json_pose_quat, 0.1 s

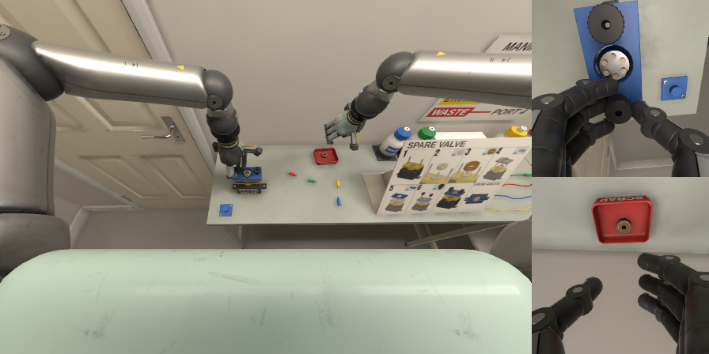R 597 -276 169, 36 -3 -93, -9 99 -6, 35, tips 0 -27 145, 23 25 146, 0 26 147, -23 25 146. L 460 106 139, -1 0 -100, -98 18 1, 21, tips 0 19 144, 23 -11 144, 0 -20 147, -23 -12 144. Base. Head 0 60. Camera 122 -1 680, 50 0 -87, 0 -100 0
{"right": {"position": [0.597, -0.276, 0.169], "rotation": [0.182, -0.050, 0.982, -0.023], "gripper": 0.035, "thumb": [0.000, -0.027, 0.145], "index": [0.023, 0.025, 0.146], "middle": [0.000, 0.026, 0.147], "ring": [-0.023, 0.025, 0.146]}, "left": {"position": [0.460, 0.106, 0.139], "rotation": [0.002, 0.641, -0.768, -0.003], "gripper": 0.021, "thumb": [0.000, 0.019, 0.144], "index": [0.023, -0.011, 0.144], "middle": [0.000, -0.020, 0.147], "ring": [-0.023, -0.012, 0.144]}, "base": [0.000, 0.000, 0.000], "head": [0.000, 1.049]}

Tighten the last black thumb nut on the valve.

{"left": {"position": [0.462, 0.106, 0.140], "rotation": [0.002, 0.486, -0.874, -0.004], "gripper": 0.006, "thumb": [0.000, -0.002, 0.134], "index": [0.023, -0.005, 0.142], "middle": [0.000, -0.002, 0.141], "ring": [-0.023, -0.006, 0.142]}, "head": [-0.002, 1.046]}
